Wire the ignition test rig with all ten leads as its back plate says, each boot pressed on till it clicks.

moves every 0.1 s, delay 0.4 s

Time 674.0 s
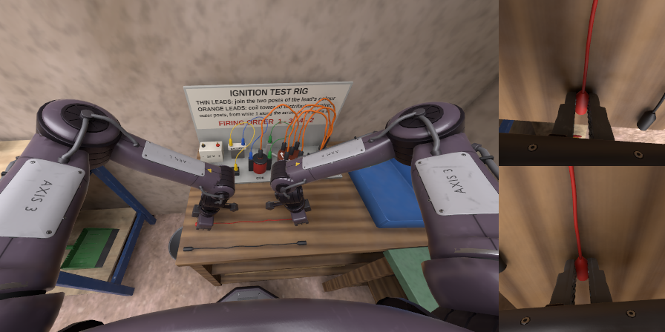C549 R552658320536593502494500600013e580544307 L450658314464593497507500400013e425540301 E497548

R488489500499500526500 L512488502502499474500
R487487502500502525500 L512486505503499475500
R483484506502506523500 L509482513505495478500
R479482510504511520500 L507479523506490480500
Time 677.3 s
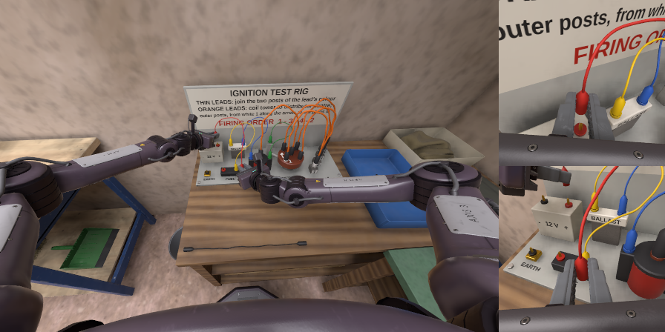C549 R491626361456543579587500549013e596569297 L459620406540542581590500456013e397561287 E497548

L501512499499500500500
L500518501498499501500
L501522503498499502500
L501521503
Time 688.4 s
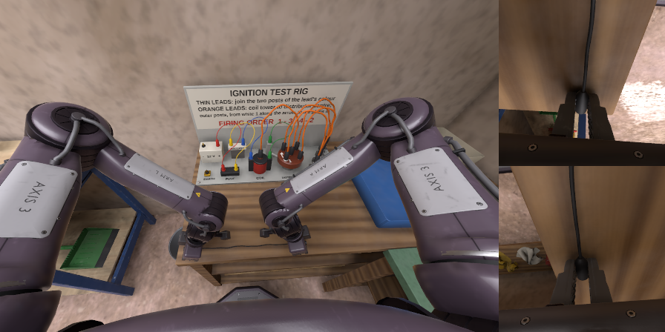C549 R547658298543590503494500600013e566544311 L444658292458591498504500400013e425542302 E497548

R490487497498500525500e582509459 L510486498501500475500e423510452
R489488498498500526500e577518449 L511488499501500474500e431517442
R488488500499501526500e565521442 L511488501501499474500e441522438
R486488502500503525500e551522443 L511487505502498475500e456518440
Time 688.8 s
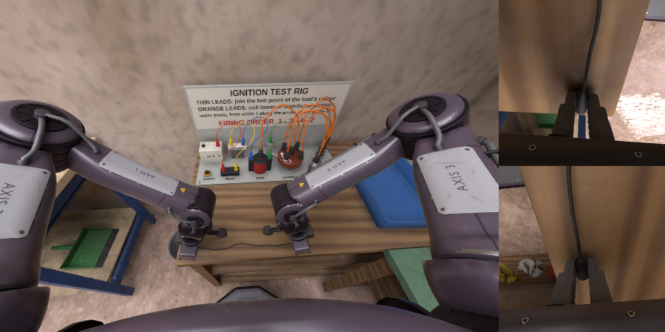C549 R545656297525597501493500600013e587540303 L446656291476597499504500400013e403540292 E497548

R482485509503506522500 L507483516504494478500
R477482516505511520500 L504479529506489480500
R472480523507515518500 L500475541508485483500
R469479528508518516500 L498472549509482485500
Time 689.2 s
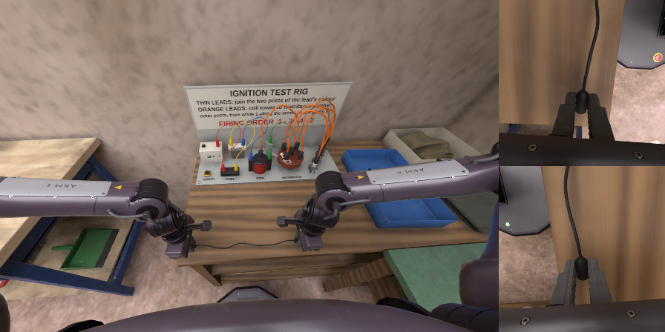C549 R540651297485599499495500600013e616549280 L451651292515599501504500400013e377548266 E497548

R468477530508520515500 L497471552509481486500
R468477529508520515500 L496471551509481486500
R469476529508520515500 L496470550510481486500
R469477529508520514500 L496471551510481486500
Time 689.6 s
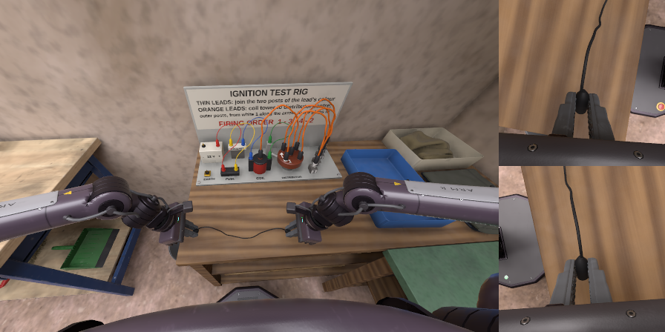C549 R529643306458590513514492599013e622552271 L452641308541590516524507403013e371550251 E497548

R468481529508519514500 L494475554509481487500e503498508
R466485530508518513500e480510530 L491481557508483488500
R464490530507516511500e472512536 L489487560507485489500
R462494529506514510500e466515537 L487492561507486490500
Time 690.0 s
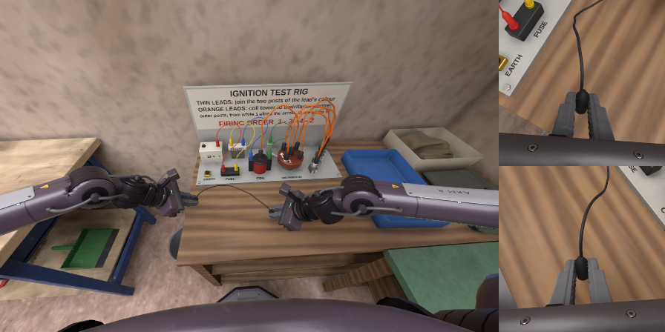C549 R515632319447576538546488588013e620554275 L450628331550576542553512416013e370551247 E497548

R462495529506513510500 L486494562507487491500
R463495529506513510500 L487494562507487491500
R463495528506513510500 L488494561506487491500
R464496528506513509500 L489496558506488492500
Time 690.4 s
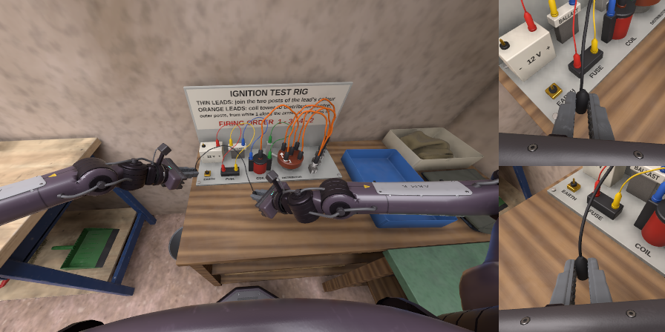C549 R499627333447561559569490572013e608559289 L446620357549561562574508433013e373551256 E497548

R469499528505510507500 L496499551505490494500e524509535
R475502527503506504500 L503501542503493496500e525509532
R483504524501502502500 L509502532
R489503519 L512504521
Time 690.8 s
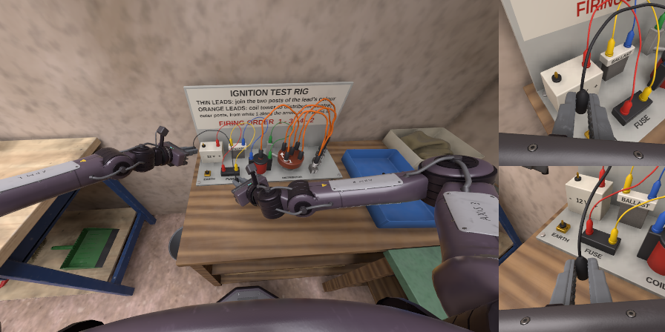C549 R482624346452548574583497556013e591568300 L439618385544548576586503449013e380555270 E497548

R494503511 L510503511
R497501504 L505501504500500500500
R499500500
hold
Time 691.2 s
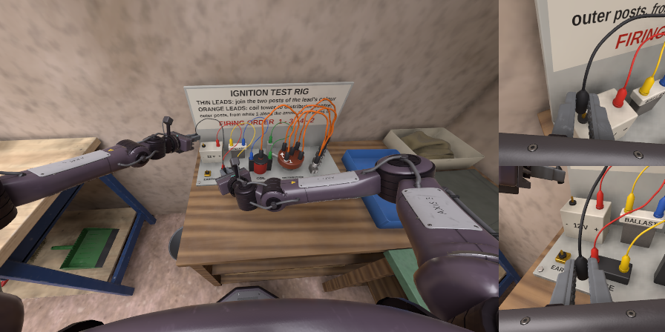C549 R472626358456543579587500549013e581572304 L440619402540542581590500456013e389559280 E497548

hold
hold
hold
R502499499
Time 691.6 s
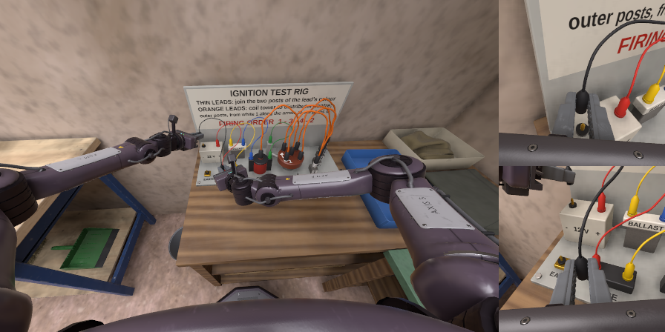C549 R471626360456543579587500549013e579572304 L442620405540542582590500456013e390559282 E497548

R502499499
L502498498
hold
hold
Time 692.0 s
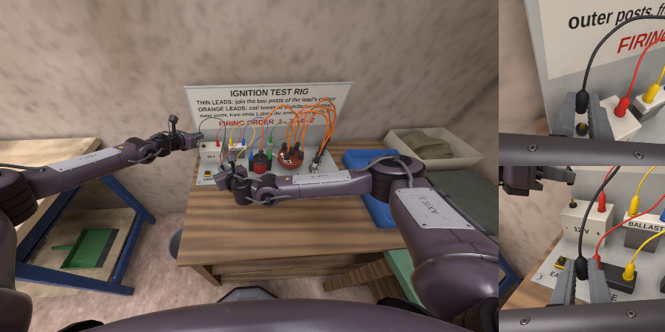C549 R471627360456543579587500549013e579572304 L442620405540542581590500456013e390559282 E497548

hold
L501509497
L502518495
L502518496
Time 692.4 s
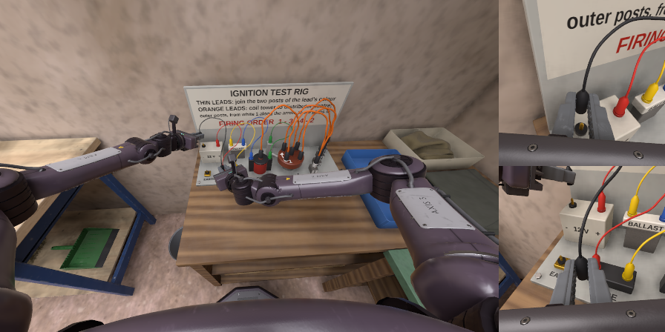C549 R471627360456543579587500549013e579572304 L442620405540542581590500456013e390559282 E497548

L501512498
L501511499
L502512500500500501500
L501518501499500502500
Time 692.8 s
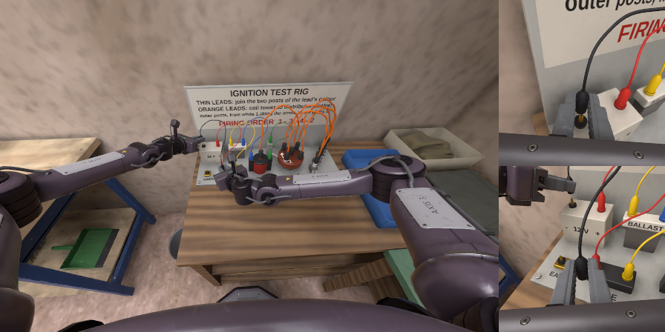C549 R471627360456543579587500549013e579572304 L442626404540542581590500456013e391562282 E497548

L501522503498500502500
R501501501 L501519503497499501500
R501502502500500500500 L500516502
L499507501498500501500
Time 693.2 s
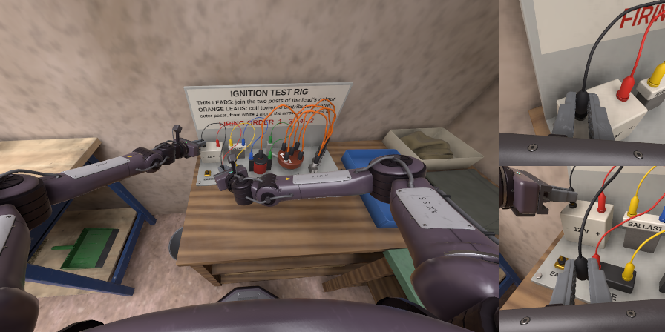C549 R471626361456543579587500549013e579572305 L442630404540542581590500456013e393565284 E497548

L499497500499500501500
L499495500
L500495500
hold
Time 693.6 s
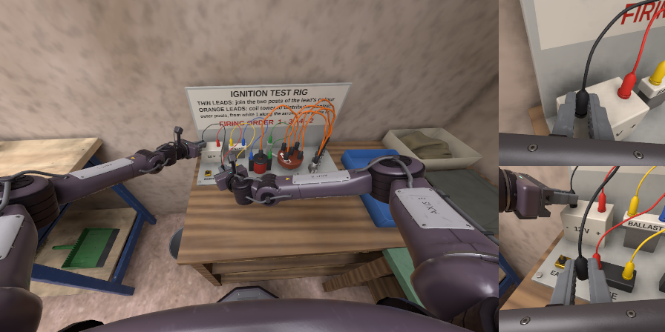C549 R471627361456543579587500549013e579572306 L442631405540541582590500456013e393566285 E497548

hold
L500495500501499500510
L500495500501499500509
R501499499
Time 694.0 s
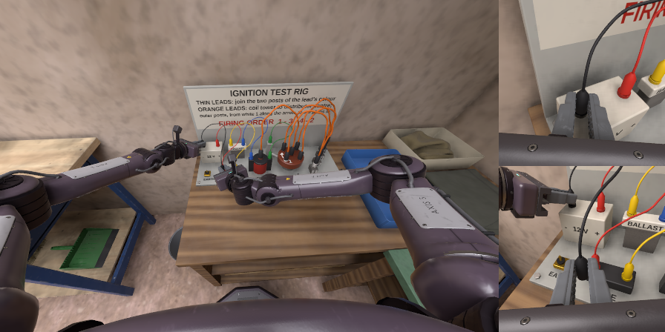C549 R471627360456543579587500549013e579572304 L442630403540543581590500456013e392565283 E497548

hold
hold
hold
L501500498
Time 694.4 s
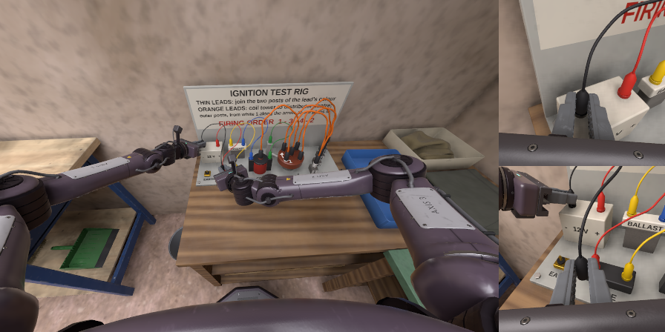C549 R471627360456543579587500549013e579572304 L442630403539543581590500456015e392565282 E497548

L499498494
R500500499 L495496487
R496501500 L487494474
R491504503 L479493463e475490473
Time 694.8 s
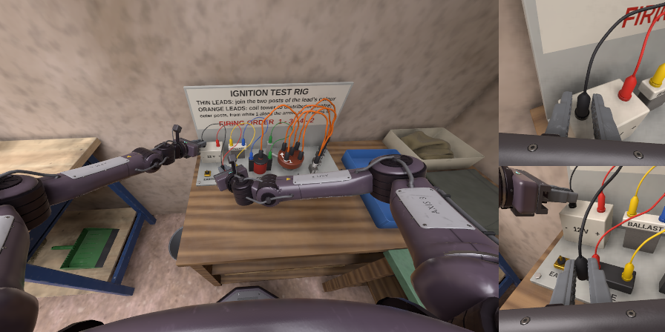C549 R471627360456543579587500549013e579572304 L442629404539542582590500457022e392564282 E497548

R483508506 L472493454e472488466
R478511508 L468494450
R477512509 L467495448
R477512509 L467495448
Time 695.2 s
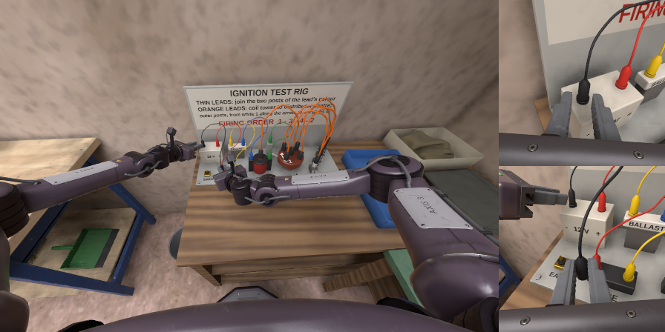C549 R469628361456543579587500549013e577573305 L436628393539543582590500457022e383561274 E497548

R478511512 L470495455
R480510515 L475496464
R483508520 L481498478
R486506522 L486499491
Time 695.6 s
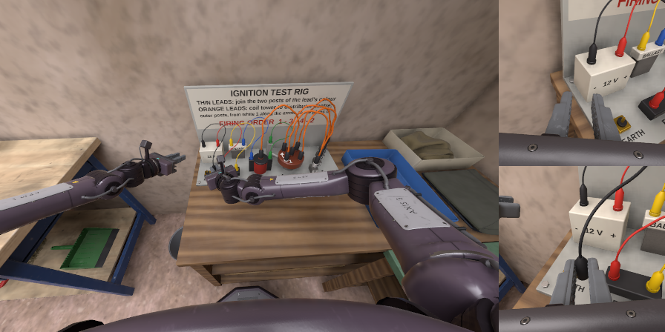C549 R458633366456543579587500549013e566577306 L422625371539543582590500457022e372557252 E497548

R491504517 L491499498
R496502510 L496500499
R499500504 L499499498
hold
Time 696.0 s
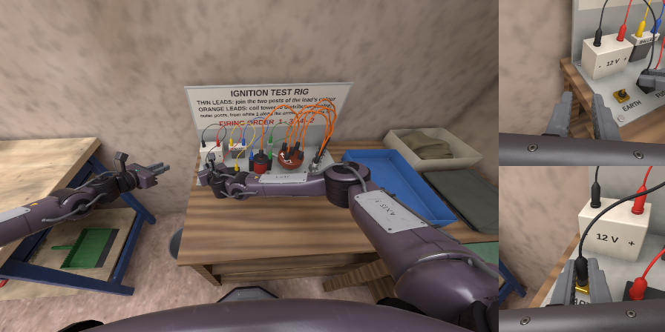C549 R450637375456543579587500549013e555580306 L412624361539542582590500457022e369555240 E497548

R501498498
hold
hold
hold
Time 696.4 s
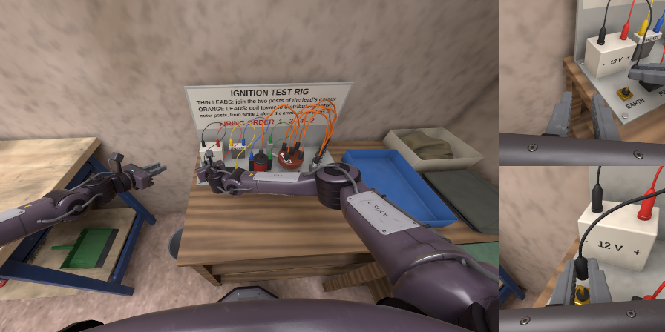C549 R448638378456543579587500549013e552580306 L411625360539542582590500457022e369555239 E497548

R501508497
R500517494501500501500
R500517495
R501512498
R501511499
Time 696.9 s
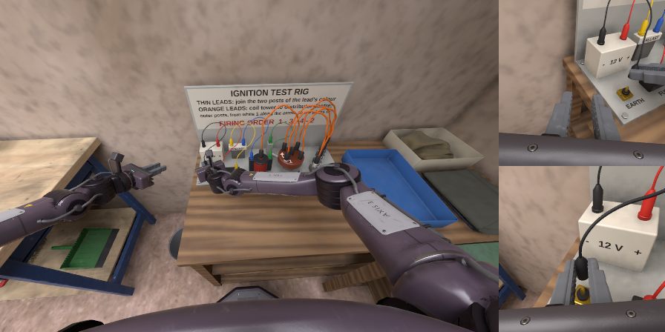C549 R448640377456543579587500549013e552581305 L411625360539542582590500457022e369555239 E497548

R500512500499500500500
R500518500498500499500
R500523501497500498500
R500522501
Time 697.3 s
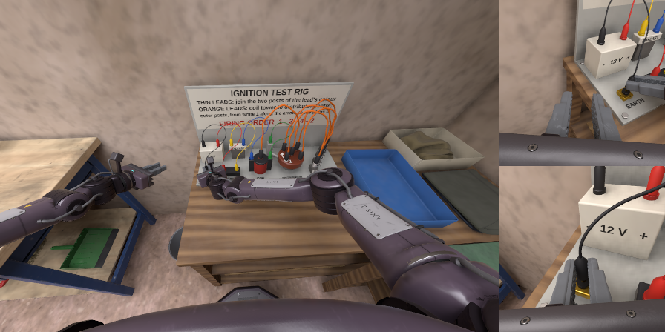C549 R448646376455541579587500549013e549584304 L411625360539542582590500457022e369555239 E497548

R500517501
R501508500497499498500
R502499498499499499500
R501496498
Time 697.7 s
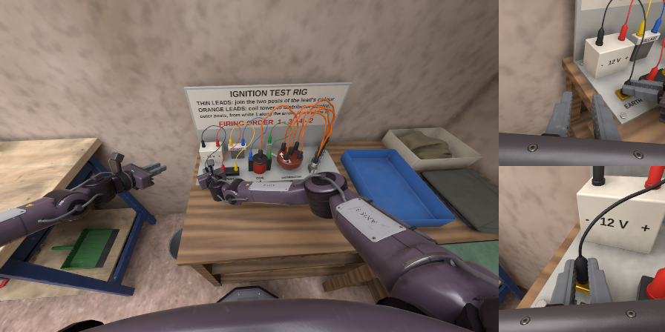C548 R447649379456541580588500548013e545586305 L410624362539542582590501457022e368556242 E497548

R501496498 L502496497501500500500
hold
hold
R501496498500500501510
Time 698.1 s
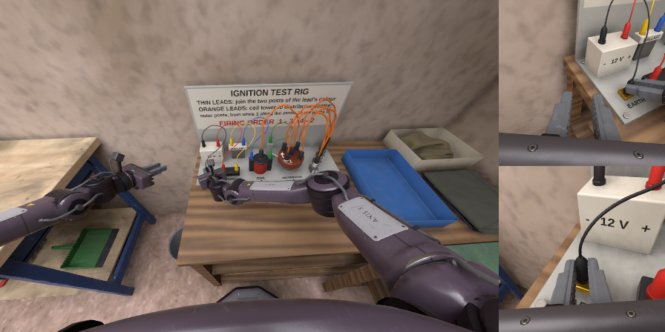C549 R448648376456542579587500549013e549584303 L411625361539543582590500457022e369555239 E497548

R501496498500500501509
hold
hold
hold
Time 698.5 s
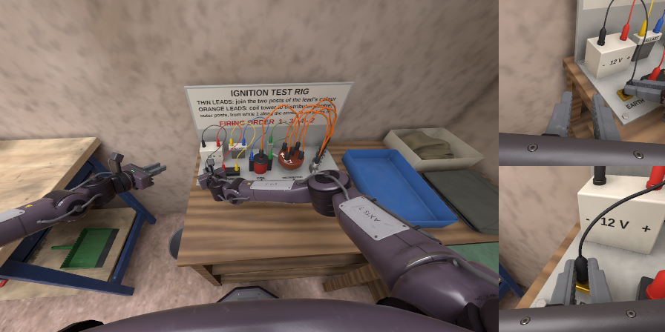C549 R448648376456543579587500549013e549584303 L411625360539542582590500457022e369555239 E497548

hold
R502501499
R504499494
R507495488
